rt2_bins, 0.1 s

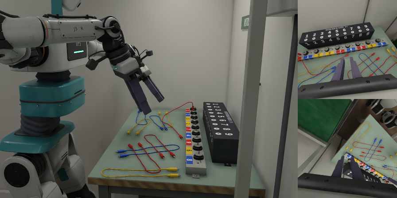R 438 -236 1031, 37 20 -91, -48 87 0, 26. L 456 186 968, 60 -6 -79, -5 -100 3, 22. Base. Camera 551 -1053 1251, -12 97 -22, 99 12 1

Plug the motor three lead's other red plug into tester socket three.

0 128 128 128 128 128 128 203 128 127 128 130 127 126 211 128 128 128
